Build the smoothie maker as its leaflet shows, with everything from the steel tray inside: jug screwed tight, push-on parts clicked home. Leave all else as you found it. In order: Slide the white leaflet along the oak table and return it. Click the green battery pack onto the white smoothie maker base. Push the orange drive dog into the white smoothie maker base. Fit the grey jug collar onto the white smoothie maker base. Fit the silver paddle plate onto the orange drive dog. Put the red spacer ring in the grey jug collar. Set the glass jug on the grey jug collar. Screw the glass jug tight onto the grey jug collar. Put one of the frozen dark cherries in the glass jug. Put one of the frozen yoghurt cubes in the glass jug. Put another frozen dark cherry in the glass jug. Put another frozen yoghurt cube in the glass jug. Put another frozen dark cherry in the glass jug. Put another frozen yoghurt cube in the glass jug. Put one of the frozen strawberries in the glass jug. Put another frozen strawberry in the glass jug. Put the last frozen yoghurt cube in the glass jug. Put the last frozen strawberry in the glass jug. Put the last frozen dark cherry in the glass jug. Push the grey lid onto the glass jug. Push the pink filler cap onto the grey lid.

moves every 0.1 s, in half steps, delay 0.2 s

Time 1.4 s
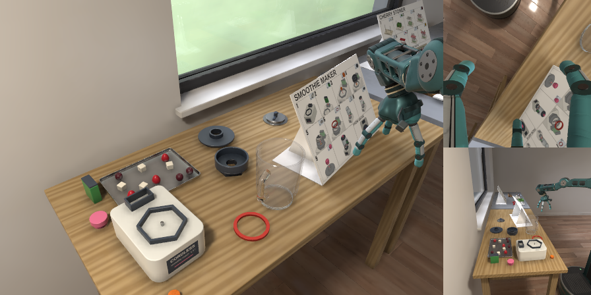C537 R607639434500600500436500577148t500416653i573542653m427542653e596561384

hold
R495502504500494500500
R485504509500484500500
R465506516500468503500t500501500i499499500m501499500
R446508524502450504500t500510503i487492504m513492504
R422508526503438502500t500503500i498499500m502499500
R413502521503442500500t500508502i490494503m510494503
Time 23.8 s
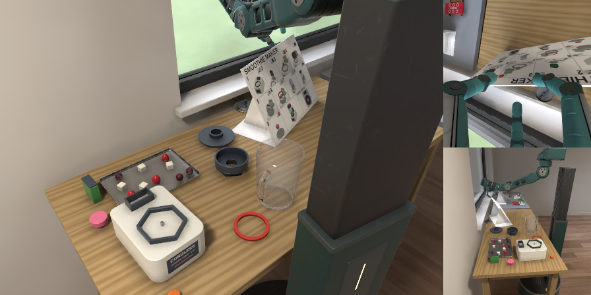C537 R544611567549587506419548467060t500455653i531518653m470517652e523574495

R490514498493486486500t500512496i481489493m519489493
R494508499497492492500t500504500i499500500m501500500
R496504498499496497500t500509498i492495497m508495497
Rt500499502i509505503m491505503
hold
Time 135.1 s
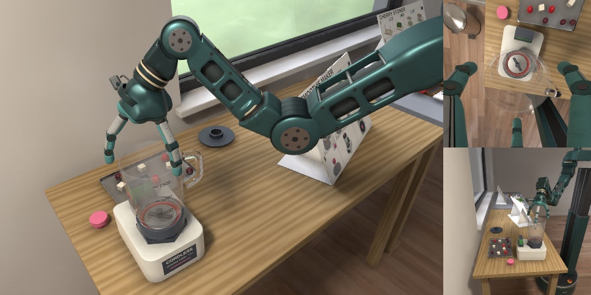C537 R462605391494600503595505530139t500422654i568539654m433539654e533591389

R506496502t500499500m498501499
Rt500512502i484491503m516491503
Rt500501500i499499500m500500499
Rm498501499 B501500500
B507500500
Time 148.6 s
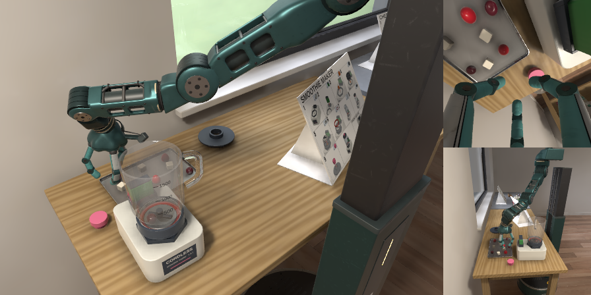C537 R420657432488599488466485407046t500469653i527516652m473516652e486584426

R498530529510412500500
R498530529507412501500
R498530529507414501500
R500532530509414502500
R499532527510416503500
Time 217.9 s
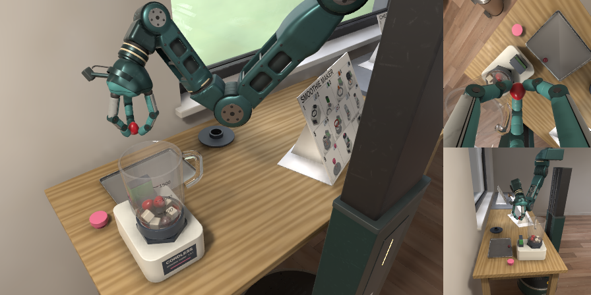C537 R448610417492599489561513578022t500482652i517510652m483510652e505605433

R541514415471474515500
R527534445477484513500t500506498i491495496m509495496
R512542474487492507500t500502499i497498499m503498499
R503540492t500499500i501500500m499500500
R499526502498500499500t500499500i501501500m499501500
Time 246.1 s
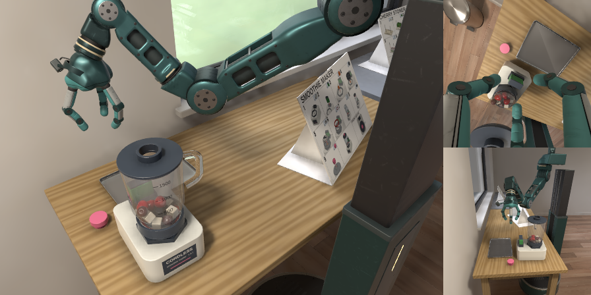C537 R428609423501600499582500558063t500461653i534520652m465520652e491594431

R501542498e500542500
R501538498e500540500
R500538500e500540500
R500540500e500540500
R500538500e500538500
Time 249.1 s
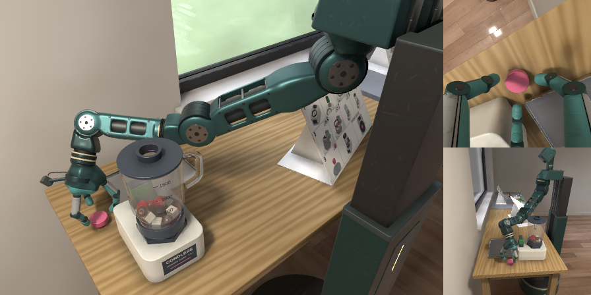C537 R413673413500600500534500594066t500459653i536521652m464521652e484615428

R499512502
R499524502
R500530500
R500528500t500503500i498499500m502499500
R500520500t500509500i493496500m507496500
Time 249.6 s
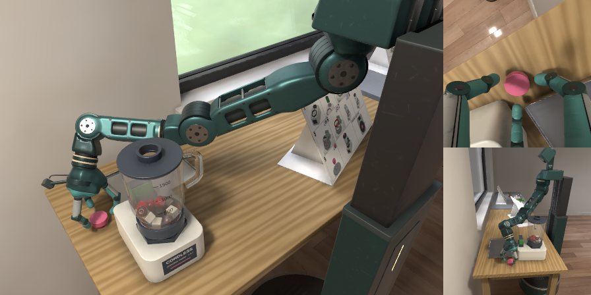C537 R413675413500600500534500594066t500459653i536521652m464521652e484615428

R500512500t500512500i490494500m510494500
R500506500t500512500i490494500m510494500
Rt500506500i496498500m504498500
Rt500501500
Rt500506497i492495497m508495497
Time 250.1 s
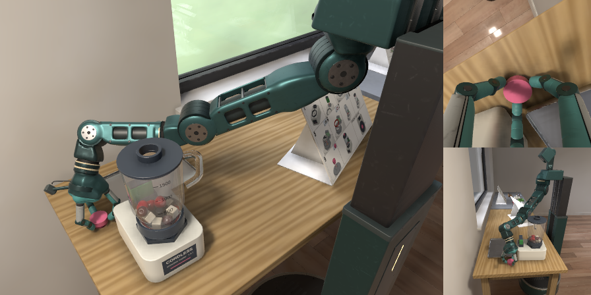C537 R413680413500600500534500594045t500471653i527516653m473516653e484614428

Rt500513494i484491493m516491493
Rt500517493i479488490m521488490
hold
hold
R500488500
R499472502
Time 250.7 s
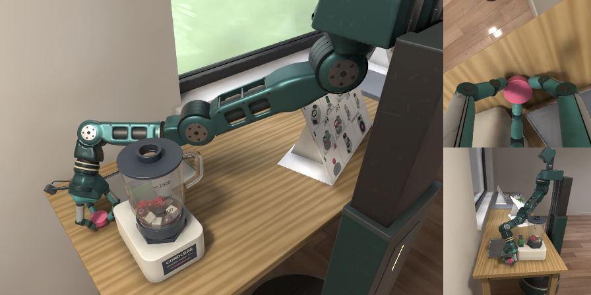C537 R413680413500600500534500594042t500473652i526515652m474515652e484614428

R498446506
R498422516500502500500
R495400529498510499500
R494386541498516499500
R493378548500520500500
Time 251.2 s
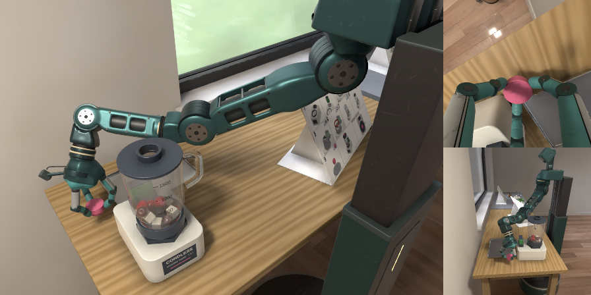C537 R412667415500600500536500593042t500473652i526515652m474515652e484615429

R495380552501524498500
R497380553501526498500
R498380554501526498500
R498380554500526500500
R498380554500528500500
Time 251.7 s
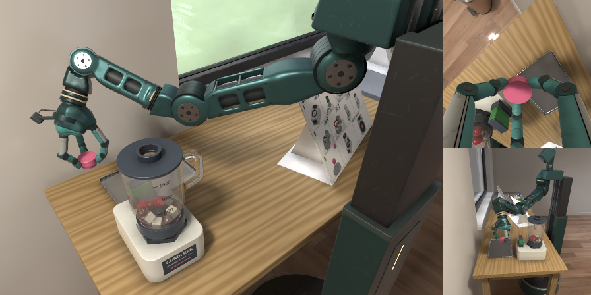C537 R411635428500600500554500584042t500473652i526515652m474515652e481605435

R501382554501528498500
R502384552501528498500
R504400544500524500500
R503420535502520501500
R502444524502514501500
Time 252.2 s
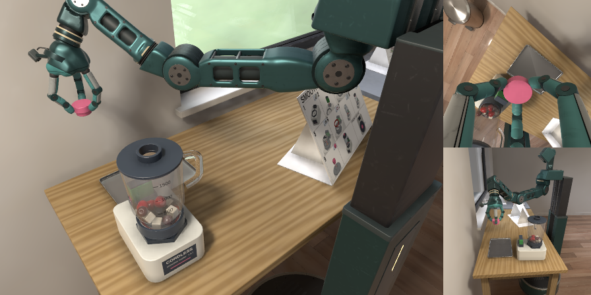C537 R411604442501600500573500568042t500473652i526515652m474515652e478585443

R500464516502508501500
hold
hold
R500500500500500500500
hold
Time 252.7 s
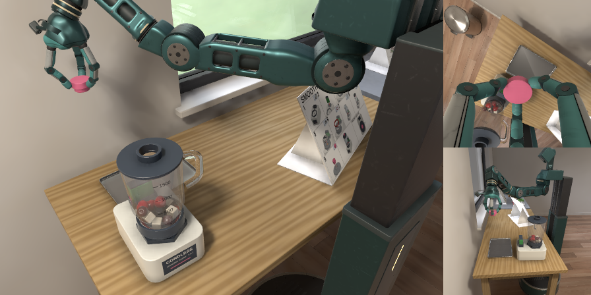C537 R411594447500600500579500561042t500473652i526515652m474515652e478573445

hold
B494500500
Ri480490491m520489491 B484500500
Ri480490491m520489491 B472500501
Ri480490491m520489491 B461500501
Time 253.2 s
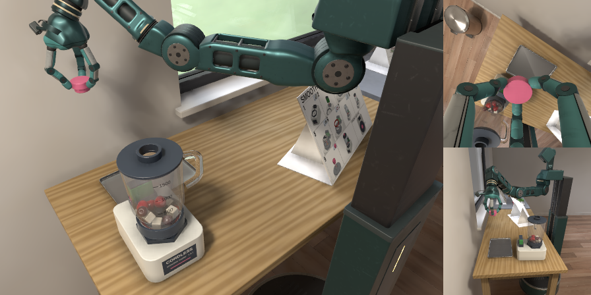C537 R411594447500600500579500561042t500473652i526515652m474515652e478573445

Ri480490491m521490491 B451500501
Ri479490491m521490491 B443500501
Ri479490491m521490491 B437500502
R501500498i479490491m521490491 B434500502
Ri479490491m521490491 B432500502
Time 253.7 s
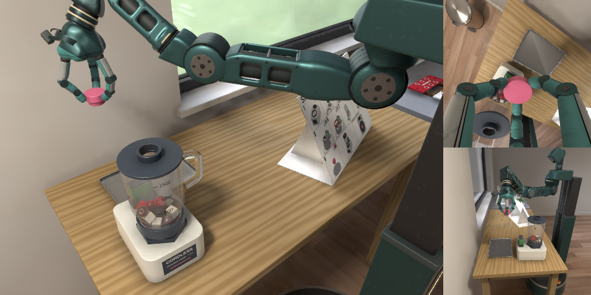C537 R425594430500600500579500561042t500473652i526515652m474515652e492573428

Ri479490491m521490491 B433500502
Ri479490491m521490491 B435500502
Ri479490491m521490491 B441500502
Ri479490491m521490491 B448500502
Ri479490491m521490491 B457500501
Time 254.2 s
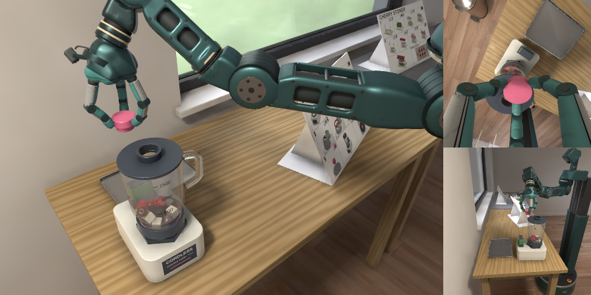C537 R448593402500600501578500562042t500473652i526515652m474515652e515574401

Ri479490491m521490491 B468500501
Ri479490491m521490491 B479500500
Ri479490491m521490491 B490500500
Ri479490491m521490491
Ri479490491m521490491
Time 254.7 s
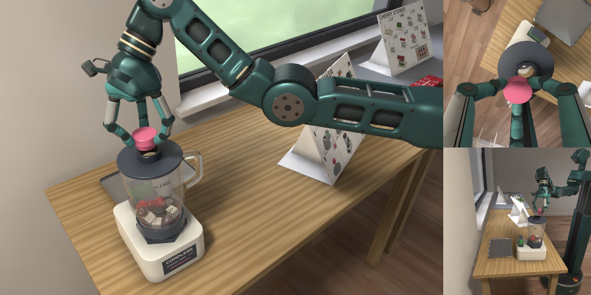C537 R462593385499600501578500562042t500473652i526515652m474515652e528574385

Ri479490491m521490491
Ri479490491m521490491
Ri479490491m521490491
Ri479490491m521490491
Ri479491491m521490491
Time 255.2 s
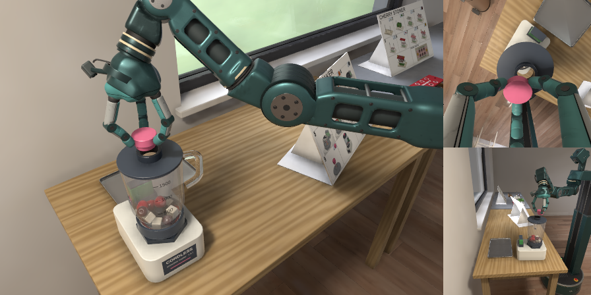C537 R462594386500600500578500562042t500473652i526515652m474515652e529574385

Ri479491491m521490491
Ri479491491m521490491
Ri479491491m521490491
R502500504500502500500i479491491m521490491
R499500517500508500500i479491491m521490491
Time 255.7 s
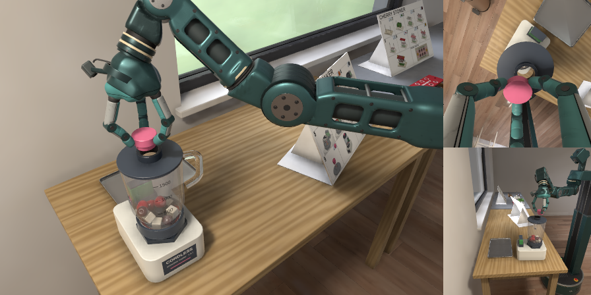C537 R462594386500600500578500562042t500473652i526515652m474515652e529574385

R497506526500510500500i479491491m521490491
R497516526501510498500i479491491m521490491
R498520519501508498500i479491491m521490491
R498512509i479491491m521490491
Ri479491491m521490491
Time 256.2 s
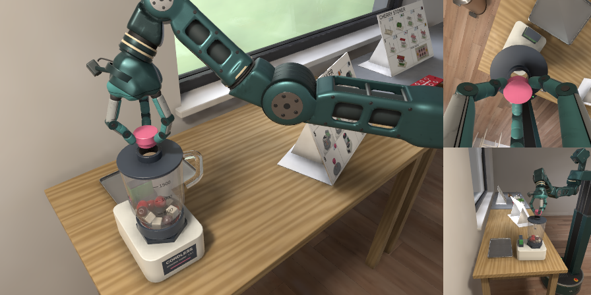C537 R461595390500600501582499558042t500473652i526515652m474515652e529574387

Ri479491491m521490491
Ri479491491m521490491
R500502500499500502500i479491491m521490491
R500510500494500501500i479491491m521490491
R502518501493500499500t500515495i479491491m521490491
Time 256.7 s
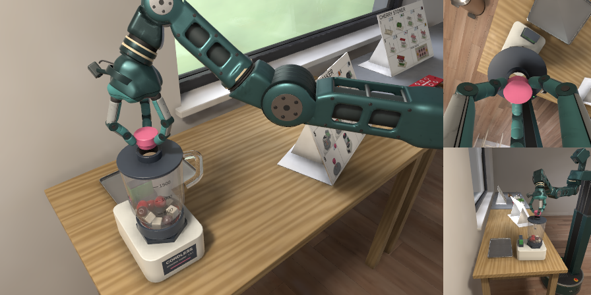C537 R461597391500600501583499556042t500473652i526515652m474515652e529575387

R502522501i479491491m521490491
R500522500499500502500i479491491m521490491
R501516498t500515494i479491491m521491491
R501510498i479491491m521491491
Ri479491491m521491491
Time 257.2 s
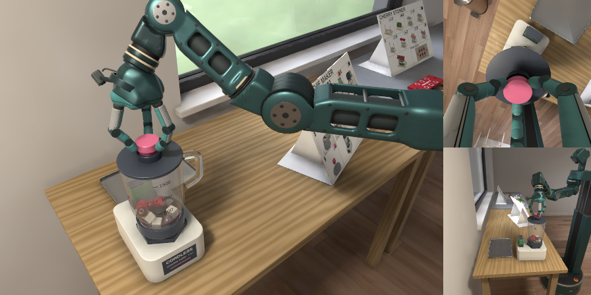C537 R461602391500600497583502556042t500473652i526515652m474515652e529579388

Ri479491491m521491491
Ri479491491m521491491
Ri479491491m521491491
R500504500i479491491m521491491
R500512500i479491491m521491491
R500518500i479491491m522491491
R500526500i479492491m522491491
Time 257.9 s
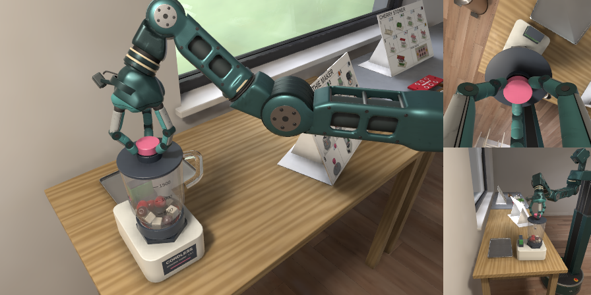C537 R461603391500600497583502556042t500473652i526515652m474515652e529581388

R500530500i479492492m521491491
hold
hold
hold
R500514500
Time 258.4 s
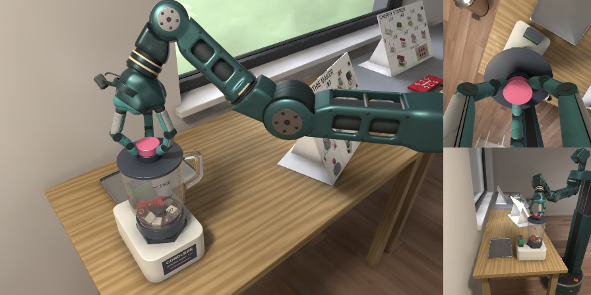C537 R461603391498600498583503556041t500473652i526515651m475515651e530583388

R500502500
R498498499
R500494500
hold
R500494500
hold
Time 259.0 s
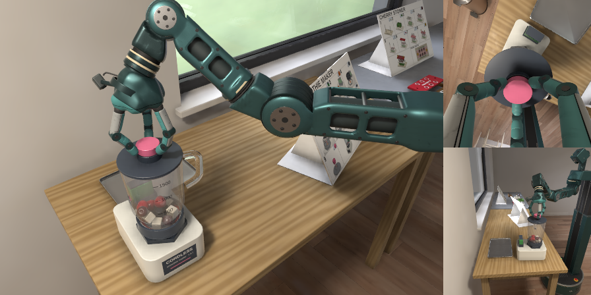C537 R461603391500600498583501556042t500473652i526515651m474515651e529582388

hold
Rt500508497i490494496m510494496
Rt500500499i499500500m501500500
Rt500499500i501500500m499500500
Rt500499500i501501500m499501500
Rt500498500i501501499m499501499
Rt500497500i502501500m498501500
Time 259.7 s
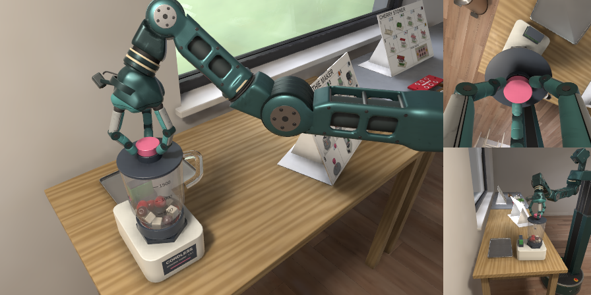C537 R461602391499600498583502556045t500471652i528516652m472516652e529581388

Rt500492500i506504500m495503500
hold
Ri503502500
Rt500498500
hold
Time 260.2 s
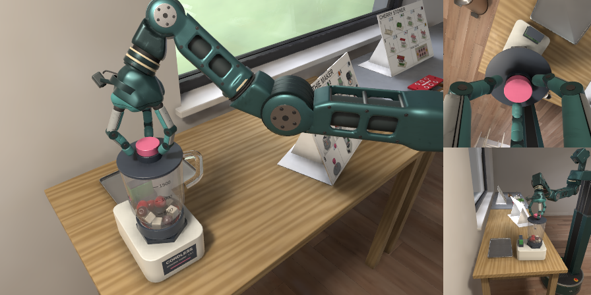C537 R461602391499600497583502556058t500463652i533519652m468519652e529581388

hold
R500496500
R500488500
R502474501t500496500i503502500m497502500
R503458503
R503448515500500503500t500494500i505503500m495503500
R507442536501500508500t500491500i508505500m492505500
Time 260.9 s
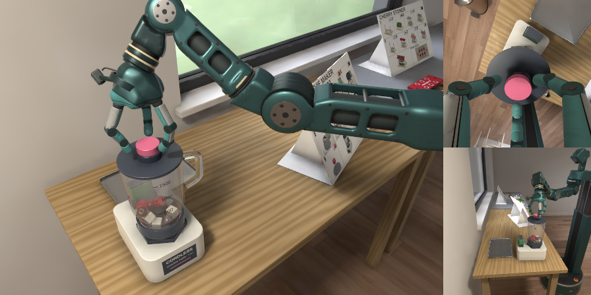C537 R461600391500600497583502556061t500461652i533519652m467519652e529578388

R512442558503500515500t500495500i505503500m495503500
R515446577505500519500t500492500i507504500m493504500
R516452585505500522500t500497500i503502500m497502500
R516456585506500525500t500492500i507504500m493504500
R515462577507500526500t500489500i510506500m490506500
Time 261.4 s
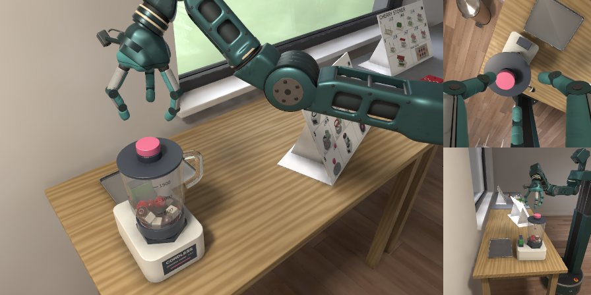C537 R463585402490599500582509556079t500452652i541524652m459524652e532571395

R513468564507500523500t500484500i514508500m486508500
R510476549503502518500t500482500i516509500m484509500
R506486533503502513500
R503492518502500507500i507504500
hold
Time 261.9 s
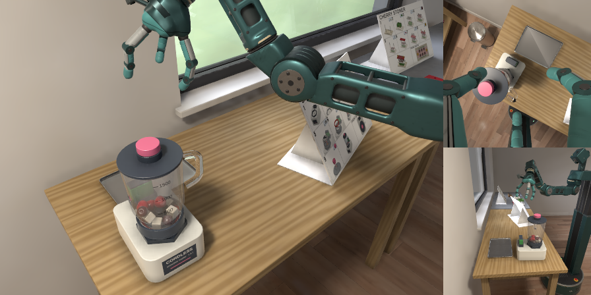C537 R466576420469595504579523557115t500434652i557533652m443533653e537574407

hold
hold
hold
hold
hold
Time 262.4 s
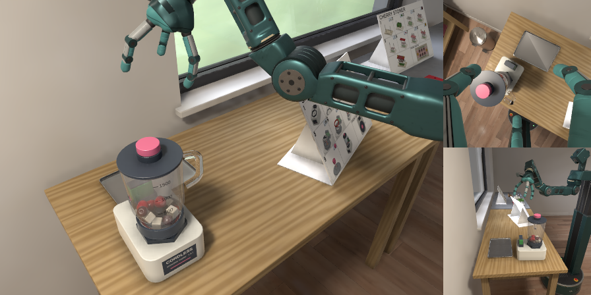C537 R466575423466594505578525557130t500427652i564537652m437536652e538574408

hold
hold
hold
hold
hold
